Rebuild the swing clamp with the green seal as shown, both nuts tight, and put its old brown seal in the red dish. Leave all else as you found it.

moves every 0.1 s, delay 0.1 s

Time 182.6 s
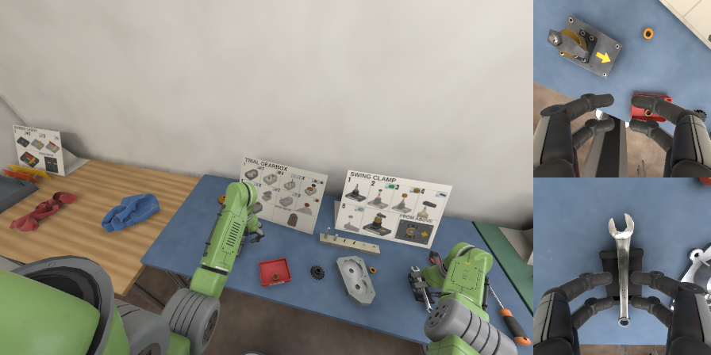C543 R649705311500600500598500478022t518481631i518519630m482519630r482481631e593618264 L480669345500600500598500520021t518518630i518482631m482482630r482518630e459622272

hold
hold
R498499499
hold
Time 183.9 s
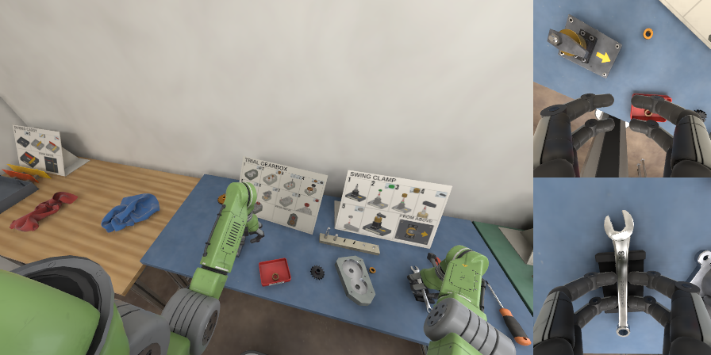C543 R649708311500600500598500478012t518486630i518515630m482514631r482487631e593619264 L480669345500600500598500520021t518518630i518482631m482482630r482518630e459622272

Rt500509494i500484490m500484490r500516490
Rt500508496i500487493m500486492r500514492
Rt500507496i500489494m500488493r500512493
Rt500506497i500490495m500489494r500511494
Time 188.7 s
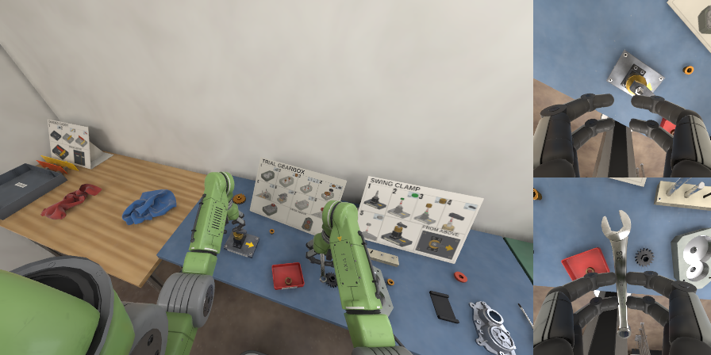C543 R546668325500600500598500479009t518487630i518512629m482512629r482488630e548617247 L460669357499600500598501520021t518518630i518482631m482482630r482518630e456620282

B507549573
B507549574
B506546569
B506540561
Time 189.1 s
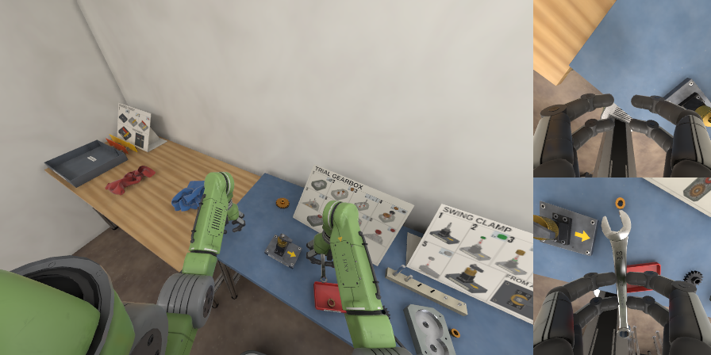C543 R549668323501600499598499479009t518487630i518512629m482512629r482488630e553617244 L462670356500600500598500521021t518518630i518482631m482482630r482518630e461620279

B505532549
B504521534
B502510516
hold
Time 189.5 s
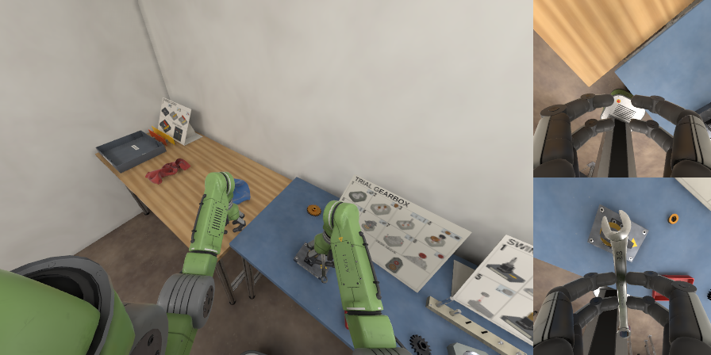C543 R550668324501600499598499479009t518487630i518512629m482512629r482488630e552617246 L463670356501600500598499521021t518518630i518482631m482482630r482518630e459620280

hold
hold
hold
hold
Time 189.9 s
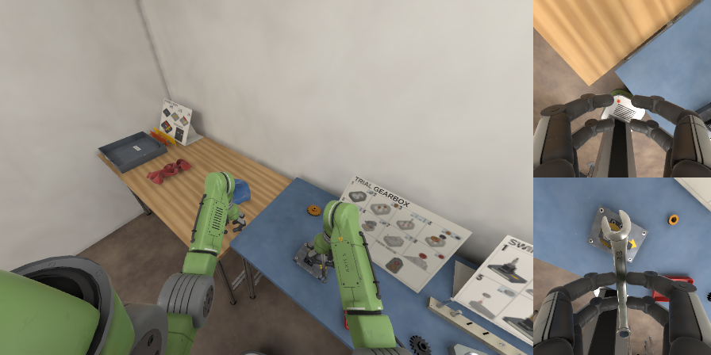C543 R548668324500600500598500479009t518487630i518512629m482512629r482488630e548617248 L461669357500600500598500520021t518518630i518482631m482482630r482518630e454620281

hold
hold
hold
hold
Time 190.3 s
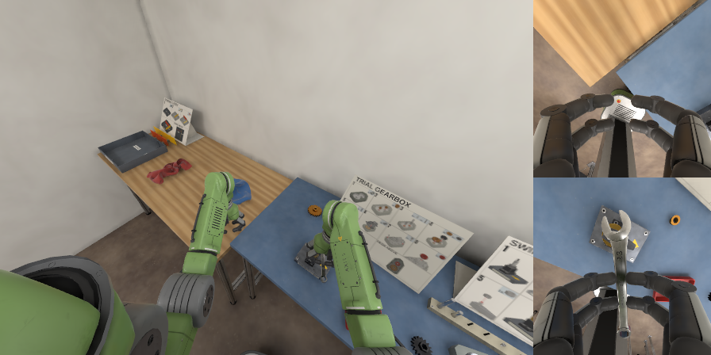C543 R548668324501600500598499479009t518487630i518512629m482512629r482488630e550617248 L462670357500600500598500520021t518518630i518482631m482482630r482518630e457620280

R498499495501503501500
R493500492501507501500e499507494 Le500499501
R486503486500513500500
R482507483500516500500
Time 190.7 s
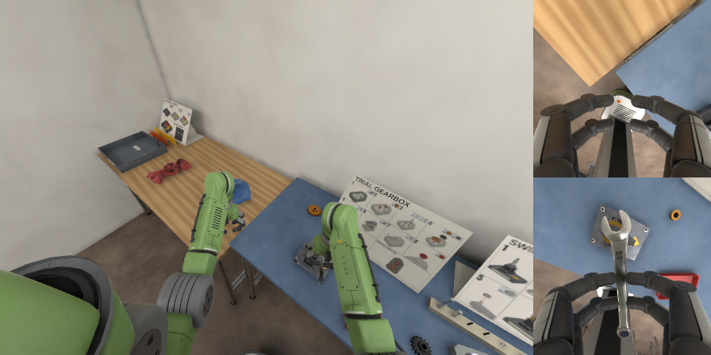C543 R546668323500600501596500473009t518487630i518512629m482512629r482488630e548617246 L462669357500600500598500521021t518518630i518482631m482482630r482518630e455619281

R483514484500515500500
R488521488500511500500
R494520493499506500500
R499513497
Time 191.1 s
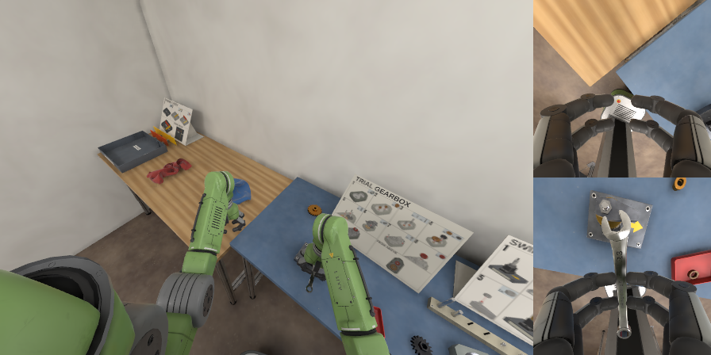C543 R540675317500600500589500455009t518487630i518512629m482512629r482488630e548622241 L462669357500600500598500521021t518518630i518482631m482482630r482518630e456619281

R500506499500500501500
R500502499
hold
hold
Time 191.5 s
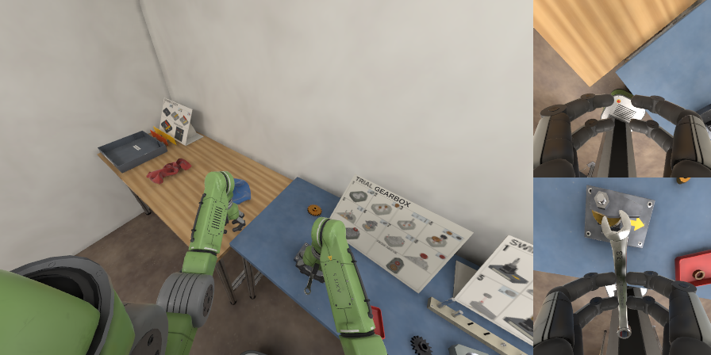C543 R540677317500600500589500454009t518487630i518512629m482512629r482488630e548624241 L462669357500600500598500520021t518518630i518482631m482482630r482518630e456619280

hold
hold
hold
R498501502
R496503505500501500500
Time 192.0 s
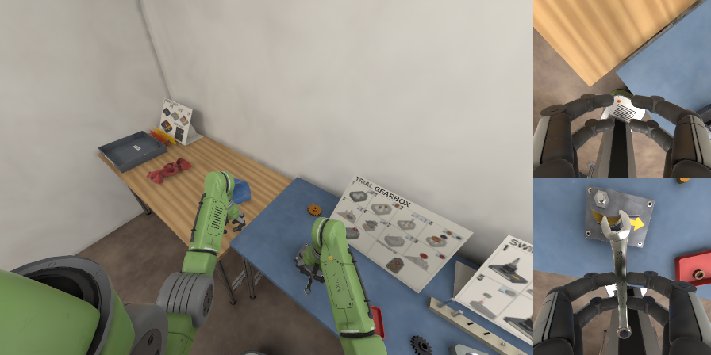C543 R540677317500600500589500454009t518487630i518512629m482512629r482488630e548624241 L462669357500600500598500521021t518518630i518482631m482482630r482518630e456619281

R496503505
R499502504
R501501503501499500500
R502500502
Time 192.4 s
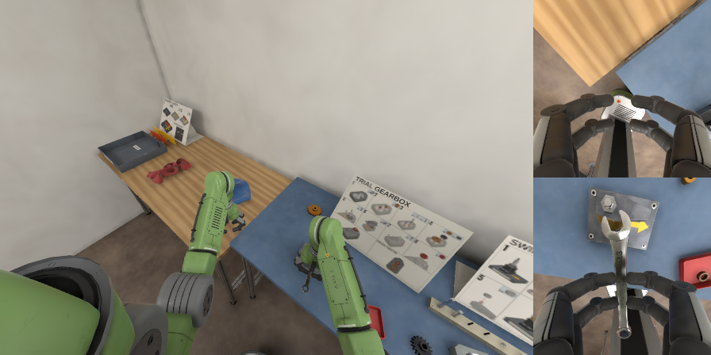C543 R539679319500600500589500454009t518487630i518512629m482512629r482488630e548625243 L462669357500600500598500520021t518518630i518482631m482482630r482518630e456619280

R501499502501501500500
R499499502500503500500
R500499503500501500500
hold
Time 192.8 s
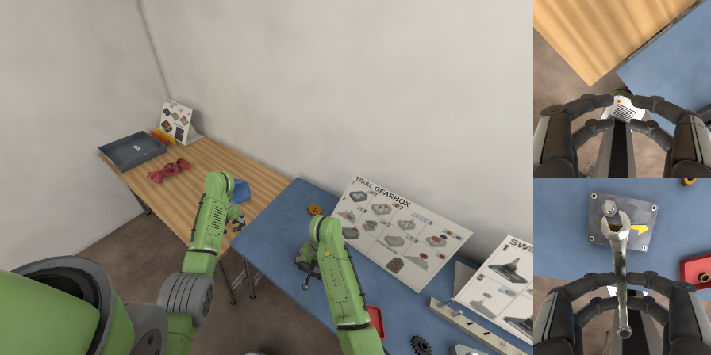C543 R539679321500600500588500452009t518487630i518512629m482512629r482488630e547625244 L462669357500600500598500521021t518518630i518482631m482482630r482518630e456619281

R502499502
hold
hold
hold
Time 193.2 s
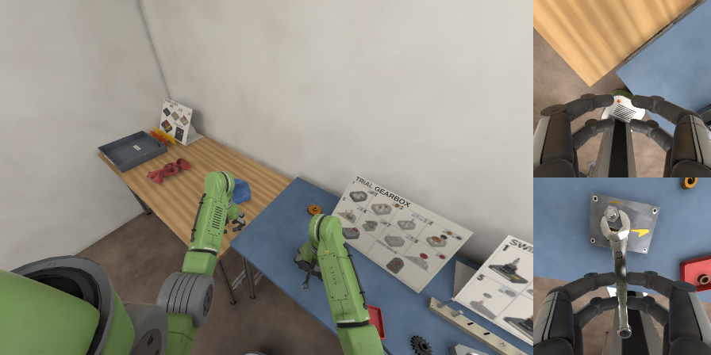C543 R539679321500600500588500453009t518487630i518512629m482512629r482488630e547625245 L462669357500600500598500521021t518518630i518482631m482482630r482518630e456619281

hold
hold
hold
R500499499
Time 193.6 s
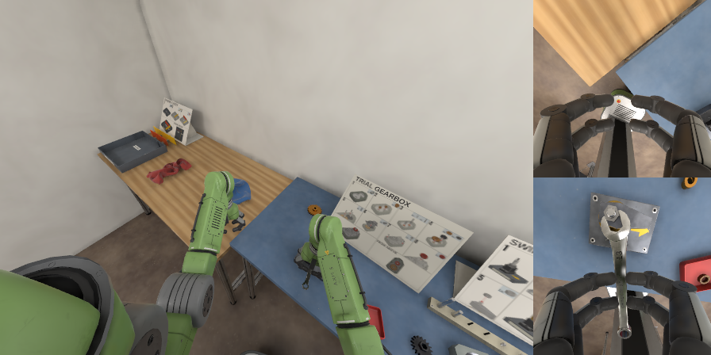C543 R539679321500600500588500453009t518487630i518512629m482512629r482488630e547625245 L462669357500600500598500520021t518518630i518482631m482482630r482518630e456619281

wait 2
R501499500t500508496i500488493m500487493r500513493
R502499502t500511493i500483489m500483489r500517489
R502499504m500482489r500517489
R501499504r500517489
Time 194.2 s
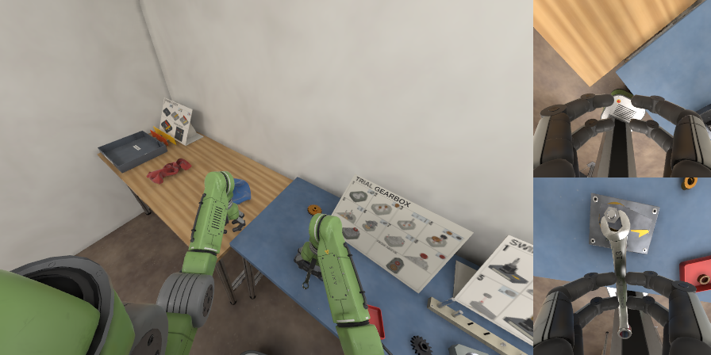C543 R539679322500600500588500453008t518487630i518511629m482512629r482489629e547625245 L462669357500600500598500520021t518518630i518482631m482482630r482518630e456619281

R499499503500503500500m500483490
R496500502500507500500
R491500504501515500500
R487499507501522500500
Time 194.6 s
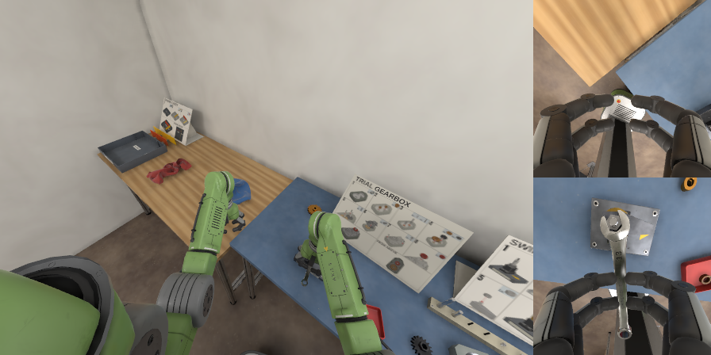C543 R539679323500600500586500449008t518487629i518511629m482512629r482489629e547625247 L462669357500600500598500521021t518518630i518482631m482482630r482518630e456619280

R485499511500529500500
R483498515500533500500
R484498518500535500500
R487498521500535500500
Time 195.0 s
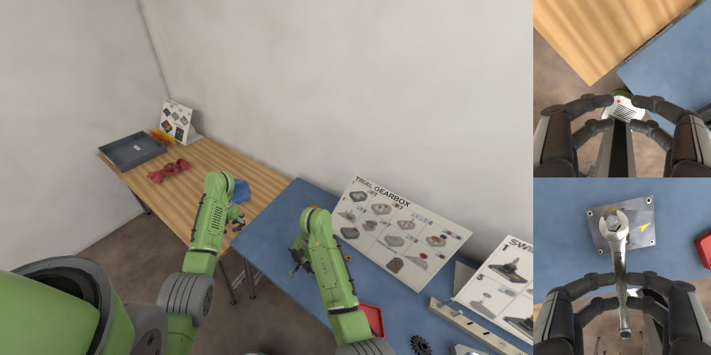C543 R533679328500600500562500421008t518487629i518511629m482512629r482489629e545626253 L462669357500600500598500521021t518518630i518482631m482482630r482518630e456619281

R490498523500535500500
R493498524501535500500
R496498525501534500500
R500498526501534500500
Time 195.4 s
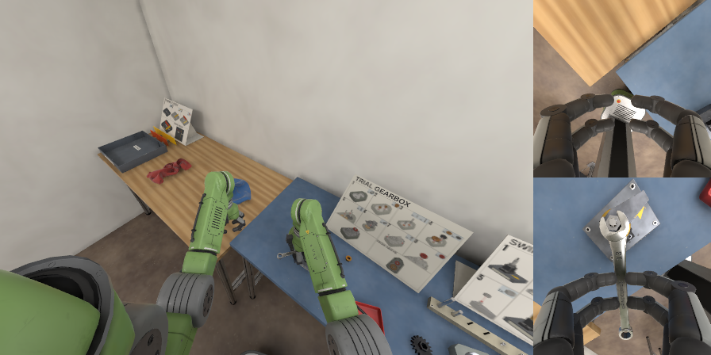C543 R528679337500600499517499401008t518487629i518511629m482512629r482490629e543626262 L462669357500600500598500520021t518518630i518482631m482482630r482518630e456619281

R504498527501534500500m500481489r500515491
R507498527501534500500
R511497526501534500500
R515497525501534500500
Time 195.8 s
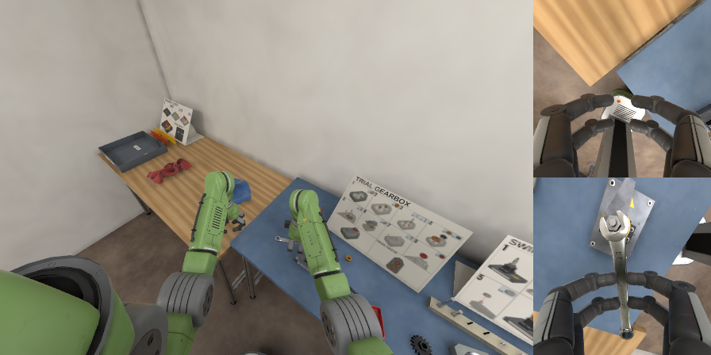C543 R529679347500600499470499405008t518488629i518511629m482513629r482490628e542625272 L462669357500600500598500521021t518518630i518482631m482482630r482518630e456619281

R519497524501533500500
R522497523501533499500
R526497520501533499500
R529498518501533499500i500482489r500514490
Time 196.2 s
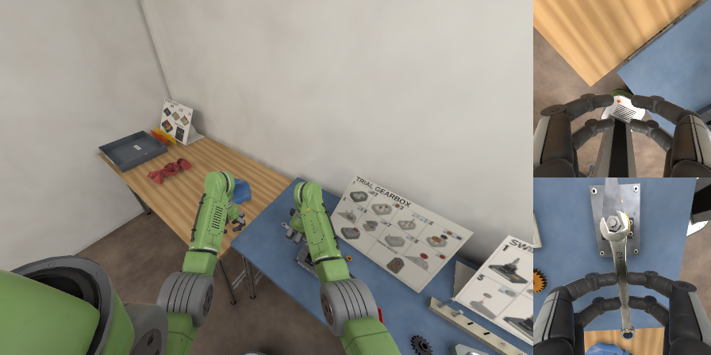C543 R533679355499600499430499428008t518488629i518512629m482514630r482491628e544624279 L462669357500600500598500521021t518518630i518482631m482482630r482518630e457619281

R532498514501533500500
R534498511501532500500
R534498507501528499500i500480487m500477486r500511493
R532499504501524499500
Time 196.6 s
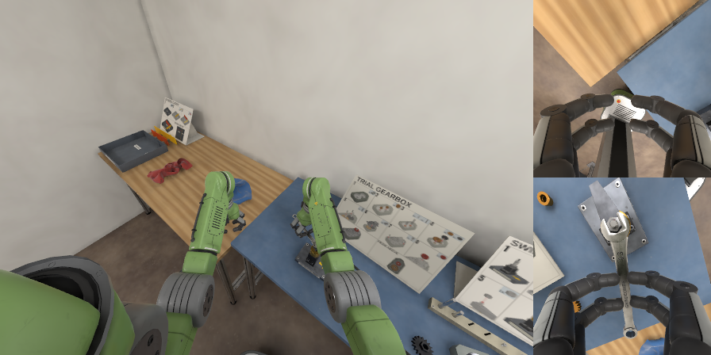C543 R542678360499600500406499466007t518491627i518514630m482517631r482494626e548623283 L463669357500600500598499521021t518518630i518482631m482482630r482518630e458619281

R528499501501517499500
R524499499500511500500
R520499498500506500500
hold
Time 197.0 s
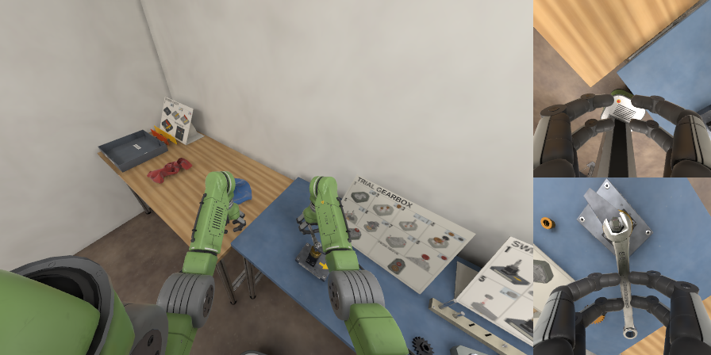C543 R547678360499600500400499490007t518492627i518515631m482518631r482495626e551623283 L463669356500600500598500521021t518518630i518482631m482482630r482518630e458619280

hold
R515500498500499498500
R513500498500497497500
R508500497501495496500
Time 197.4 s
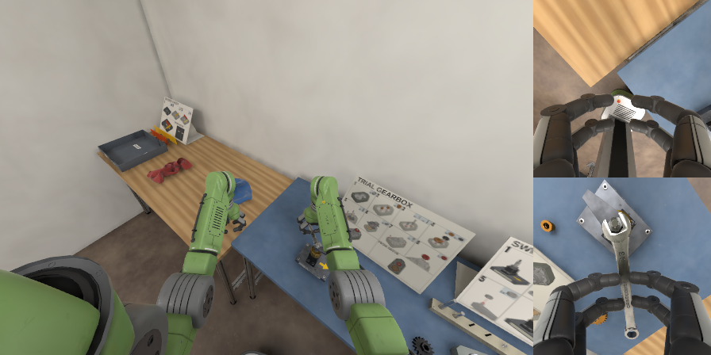C543 R548678360500600500400500492008t518492627i518515631m482518631r482496626e551623283 L464669356501600500598499521021t518518630i518482631m482482630r482518630e459619279

R504500497501493494500
R500501496501493493500
R497501495501493494500
R496501495501494495500
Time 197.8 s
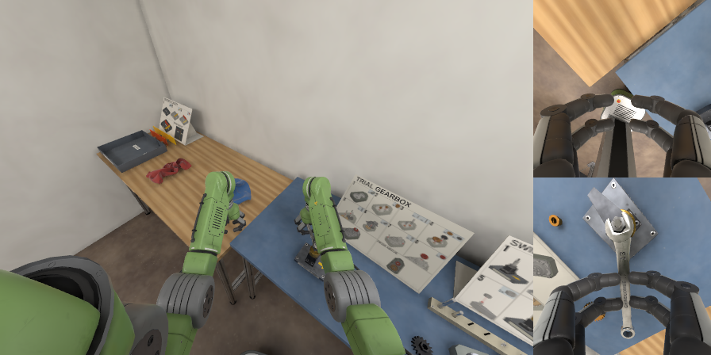C543 R545678361508600502402508484007t518491628i518515630m482516630r482493627e546623282 L463669356500600500598500520021t518518630i518482631m482482630r482518630e457619280

R497501495500496497500i500481488m500480488r500515490
R498500495
Rt500508495i500489495m500488495r500514490
R500500496500499500500t500505496i500493497m500492497r500511492
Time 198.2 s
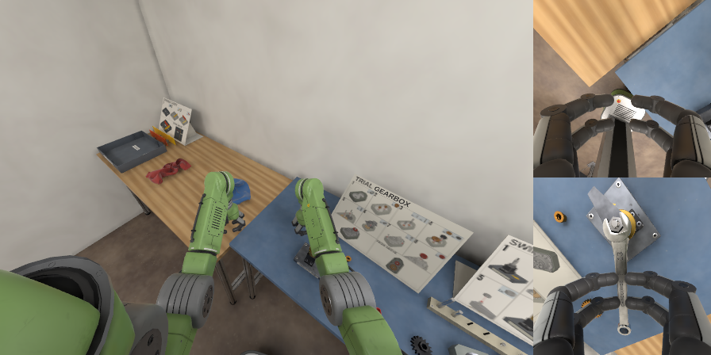C543 R542678360513599503403513479006t518488629i518511628m482511628r482490630e543624281 L462669356500600500598500520021t518518630i518482631m482482630r482518630e456619280

Rt500503497i500497499m500496499r500507494
Rt500500499i500501501m500500501r500503497
hold
hold
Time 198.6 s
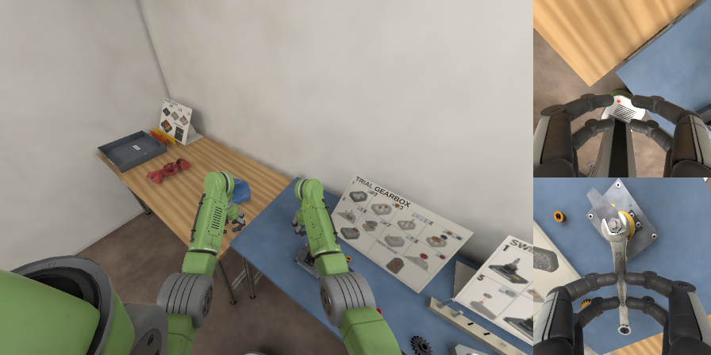C543 R542678360513599503403513479007t518488629i518511629m482512629r482489630e543624281 L462669356500600500598500520021t518518630i518482631m482482630r482518630e456619280

R501500498
R501500499i500500501m500500501
R500499500t500501499
hold
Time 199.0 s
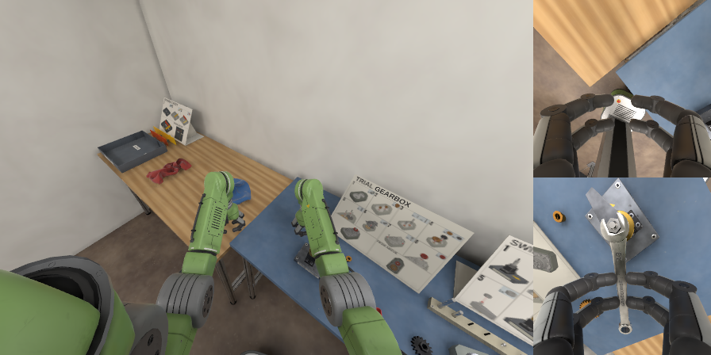C543 R542679360513599503403513478008t518487629i518512629m482512630r482489630e543624281 L462669356500600500598500521021t518518630i518482631m482482630r482518630e456619280

R499498502
R498499503
R497498504
R497499505
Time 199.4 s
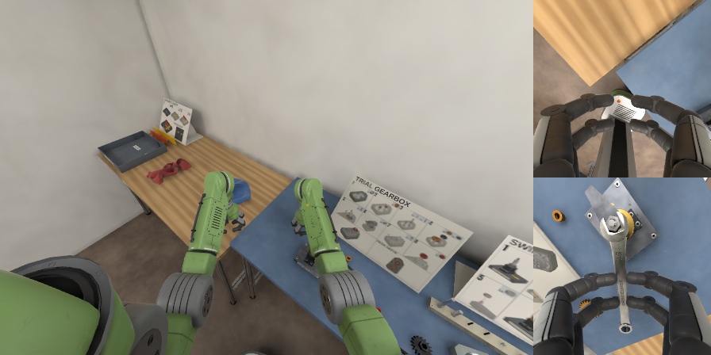C543 R542679361513599503403513479009t518487629i518512630m482513630r482489630e543623283 L462669357500600500598500521021t518518630i518482631m482482630r482518630e456619280

R497499505
R496499505
R496498505
R497498504
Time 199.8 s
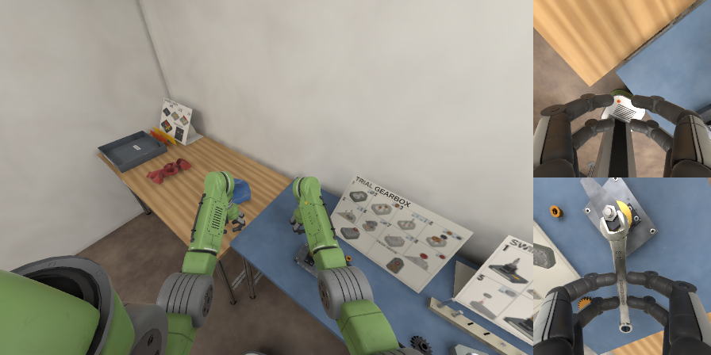C543 R540679363513599503403513479009t518487629i518512630m482513630r482489630e542622285 L462669356500600500598500520021t518518630i518482631m482482630r482518630e456619280

Rt500501499r500504497
R500500499t500504499i500496499m500495499r500507496
Rt500504499m500494498
Ri500495498m500493497r500506496
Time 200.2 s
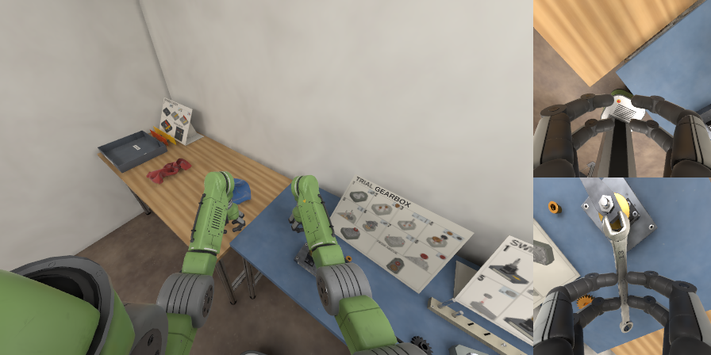C543 R540679364513599503403513478008t518489628i518512631m482514632r482491628e542621285 L462669356500600500598500520021t518518630i518482631m482482630r482518630e456619280

R501498498500500501500
R502495499499500507500i500494497
R503489499498499513500r500505498
R505479498498498511500
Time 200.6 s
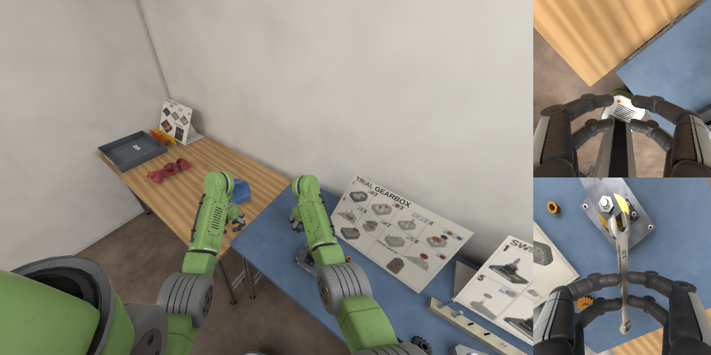C543 R540678364509600502403510478006t518491627i518513632m482513632r482492626e543621286 L462669356500600500598500521021t518518630i518482631m482482630r482518630e456619280

R508470496499497505500t500500501i500494496m500493496
R515459491500493500500
R523451487500488499500
R534448482499483500500
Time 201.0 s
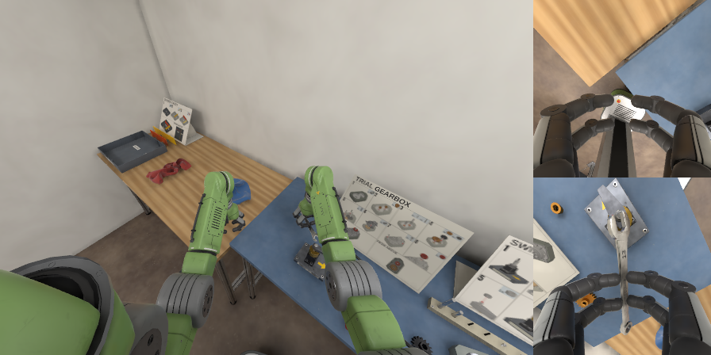C543 R542667363500600501404500473006t518491627i518513632m482513632r482492627e546617286 L462669356500600500598500521021t518518630i518482631m482482630r482518630e456619280

R543451479499478500500i500493496
R550460476499473500500r500504499
R552469475499469499500m500493495
R554480474498467499500t500500501
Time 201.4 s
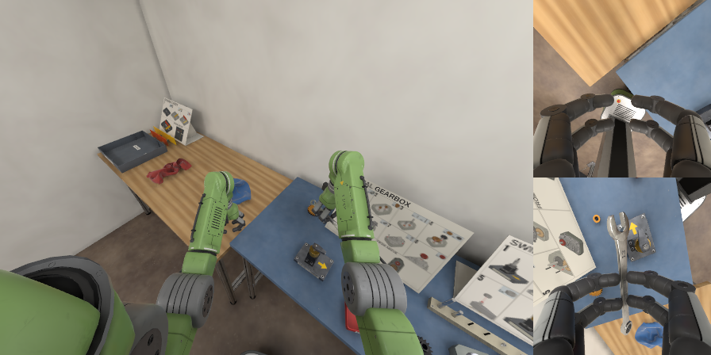C543 R558648356499600502416500446005t518491627i518512632m482513632r482493627e553608281 L462669356500600500598500520021t518518630i518482631m482482630r482518630e456619280

R553489473498466499500
R553496473499465499500r500503499e519482482 Le500501501
R553499474500465499500
R553499474500466499500
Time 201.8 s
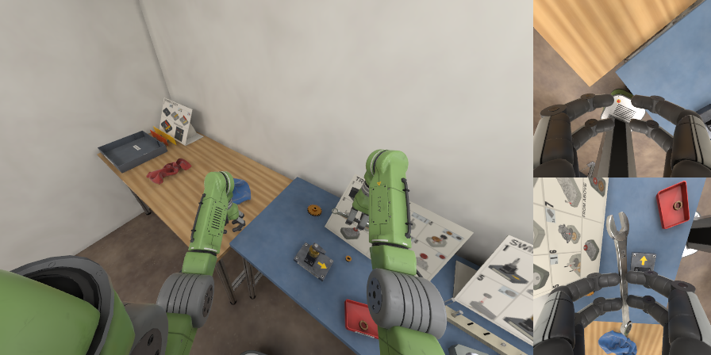C543 R580643345499600501450500413006t518491627i518512632m482513632r482493627e561602273 L462670356500600500598500521021t518518630i518482631m482482630r482518630e456620280

R552500473499466499500e519497491
R552499474499466499500e519501493
R552500475500466499500
R552499475500465499500e521497494
